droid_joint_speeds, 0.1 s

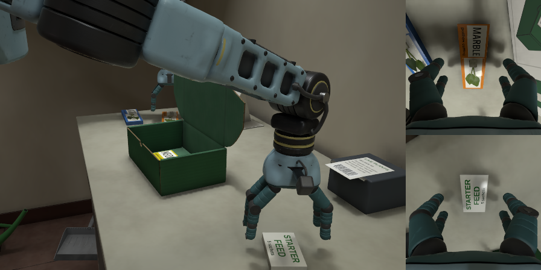R joints 69 58 -92 78 83 -69 -139, 502 -380 55, 0 0 -100, -94 35 0, 102, tips 19 -59 131, 19 59 131, -19 59 131, -19 -59 131. L joints 78 53 -104 65 -86 65 -4, 529 410 55, 0 0 -100, 97 -26 0, 101, tips 19 59 131, 19 -59 131, -19 -59 131, -19 59 131. Torso joints 743. Base. Camera 193 -816 391, 33 88 -33, 94 -35 1

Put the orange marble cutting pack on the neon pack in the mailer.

[0.00, 0.00, 0.00, 0.01, 0.00, 0.00, 0.00, 0.09, 0.000, 0.000, 0.000, 0.000, 0.000, 0.000, 0.000, 0.000, 0.000, 0.000, 0.000, 0.000, -0.12, -0.10, 0.00, -0.17, 0.04, -0.09, 0.01, 0.23, 0.000, -0.116, 0.005, 0.000, 0.121, 0.001, 0.000, 0.131, 0.001, 0.000, -0.113, 0.002, 0.000, 0.000, 0.000, 0.00]
